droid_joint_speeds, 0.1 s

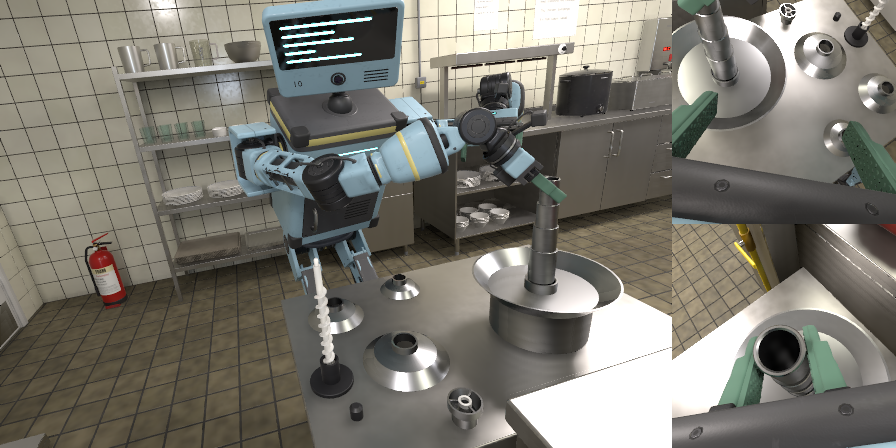R joints 113 -11 -63 57 -118 62 10, 640 210 322, 44 60 -67, 81 -59 0, 34. L joints 90 74 -31 132 -81 74 7, 437 244 365, 46 -53 -71, -77 -64 -2, 110. Torso joints 377. Base. Camera 1120 -456 568, -87 35 -35, 41 91 -10

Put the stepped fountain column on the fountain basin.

[-0.08, 0.01, -0.05, 0.02, -0.04, -0.07, 0.01, 0.78, 0.01, -0.01, 0.00, 0.00, -0.01, 0.01, 0.01, 0.00, 0.000, 0.000, 0.000, 0.00]
